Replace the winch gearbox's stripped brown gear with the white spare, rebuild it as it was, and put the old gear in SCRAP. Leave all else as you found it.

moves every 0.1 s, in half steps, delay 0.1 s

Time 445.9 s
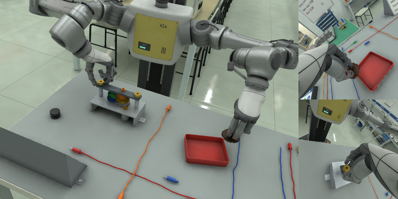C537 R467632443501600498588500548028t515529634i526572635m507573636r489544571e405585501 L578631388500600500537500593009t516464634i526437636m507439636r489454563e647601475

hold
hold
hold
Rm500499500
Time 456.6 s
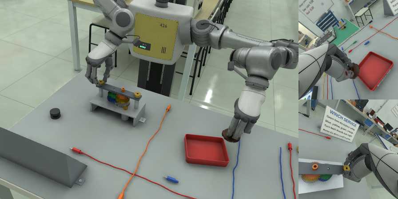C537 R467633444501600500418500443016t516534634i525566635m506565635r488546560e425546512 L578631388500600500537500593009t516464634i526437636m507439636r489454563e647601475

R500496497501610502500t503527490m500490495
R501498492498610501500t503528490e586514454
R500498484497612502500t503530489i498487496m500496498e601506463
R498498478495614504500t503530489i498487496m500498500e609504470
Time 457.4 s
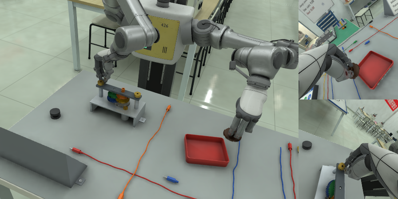C537 R470632447501600503430499571000t518546632i525562634m507554630r488546560e464545501 L579631389500600500536500593009t516464634i526437636m507439636r489454563e647602474

Rt501514494
R479506483t501514494
R491496489t499505497i499494497m500506501r501499502
R500486497t497486502i500507500m501520504r501499506e522488508
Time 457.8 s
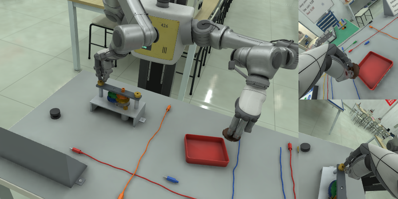C537 R470631446501600501435500576000t518547632i525566636m507554631r488546560e465545501 L579631389500600500537500593009t516464634i526437636m507439636r489454563e646602474

R503486500t495473502i501517500m501527504r501498510e522490508
R505490506498494501500t495473502i501520501m500523503r500498509
R505492509498464501500t497483501i501512500
R502494506500432500500t499494500i500504500
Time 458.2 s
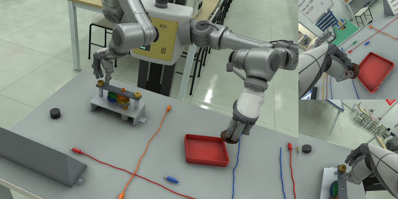C537 R470630445500600500434500576040t514524634i526580635m508579635r490544570e467543503 L577631387500600500537500593009t516464634i526437636m507439636r489454563e647602474

R501498504500416500500
R498500501500412500500e482468535
R500498503500412500500
R498496504500418500500
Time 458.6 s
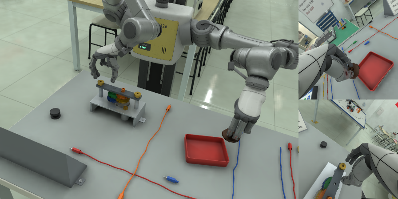C537 R470629445500600500405500531050t513518634i526584635m507584636r489543571e465536509 L578631388500600500537500593009t516464634i526437636m507439636r489454563e647601475

R498486504499444498500
R497478502499472498500
R489478496499482498500
R478484492500478500500
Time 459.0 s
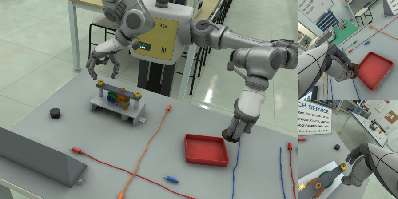C537 R470627446500600500401500489050t513518634i526584635m507584636r489543571e458531516 L578631388500600500537500593009t516464634i526437636m507439636r489454563e647601475

R463490486500470500500
R454496480500466500500e437510504
R447500475497464500500e419522501
R443504474497464500500e418524503
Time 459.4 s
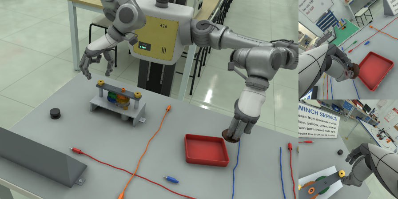C537 R464625442500600501405500469050t513518634i526584635m507584636r489543571e449531519 L578631388500600500537500593009t516464634i526437636m507439636r489454563e647601475

R442508475500464500500
R442512475500464500500e420534502
R440516473499464498500e409546501
R439520472499464498500e412548501
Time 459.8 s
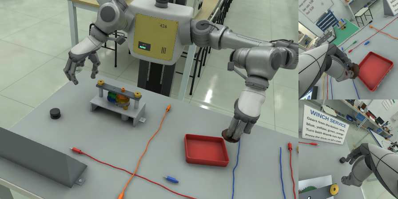C537 R454626437499600501414500448050t513518634i526584635m507584636r489543571e432536520 L578631388500600500537500593009t516464634i526437636m507439636r489454563e647601475

R440524473497464500500e413556503
R443528474497462500500e418560503
R443536474499464498500
R445542475499464498500
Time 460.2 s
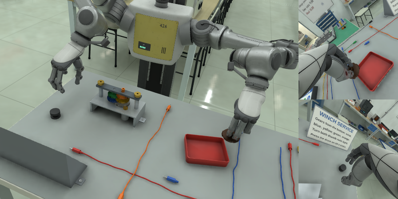C537 R440631430499600500434500425050t513518634i526584635m507584636r489543571e414547521 L578631388500600500537500593009t516464634i526437636m507439636r489454563e647601475

R451554477497464500500
R458562482497466500500e448562495
R471558490499474498500e454564493
R485548494499482498500
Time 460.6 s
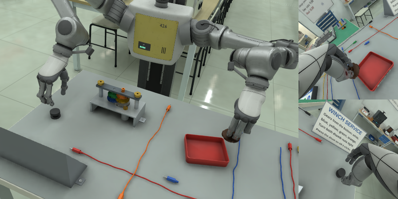C537 R431642424499600500455500411050t513518634i526584635m507584636r489543571e403557522 L578631388500600500537500593009t516464634i526437636m507439636r489454563e647601475

R494528499
hold
R501500504500500500500
R500498503
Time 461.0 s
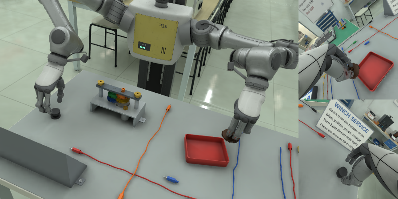C537 R429649423500600500462500407050t513518634i526584635m507584636r489543571e398564521 L578631388500600500537500593009t516464634i526437636m507439636r489454563e647601475

hold
R498500501
R500514503
R500528503
